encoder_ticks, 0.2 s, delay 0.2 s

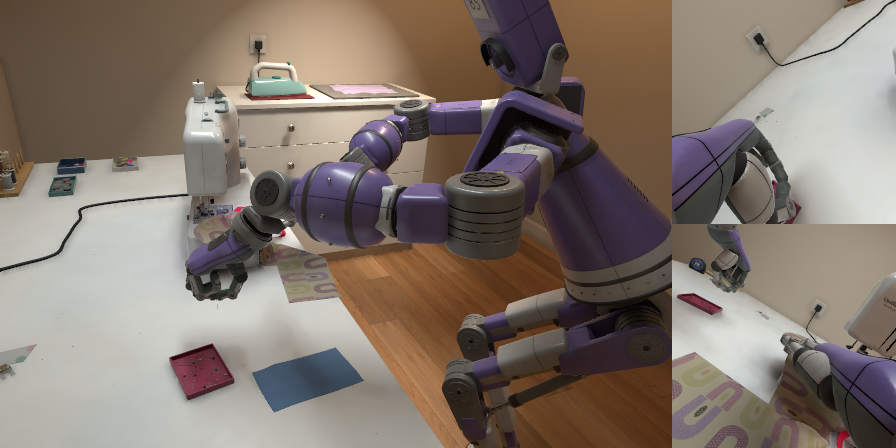R joints 118 4 -100 88 -144 40 -113, 533 231 785, 13 28 -95, 67 68 29, 30, tips 56 104 74, 27 143 96, 4 155 101, -18 146 96. L joints -38 92 67 95 63 -55 46, 518 541 819, 1 2 -100, -87 -49 -2, 0, tips 18 -39 107, 19 -52 108, 6 -45 63, -11 -43 56. Torso joints 278. Camera 90 1083 1277, 34 -84 -42, -92 -40 4
3387,2089,906,3052,414,2503,766,30,56,104,74,27,143,96,4,155,101,-18,146,96,1614,3095,2811,3126,2766,1426,2570,0,18,-39,107,19,-52,108,6,-45,63,-11,-43,56,278

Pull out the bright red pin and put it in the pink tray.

3381,2082,903,3051,412,2507,769,27,56,104,75,27,143,96,5,151,104,-17,143,100,1579,3110,2755,3019,2757,1494,2646,0,18,-45,103,20,-46,105,6,-45,63,-11,-43,56,278
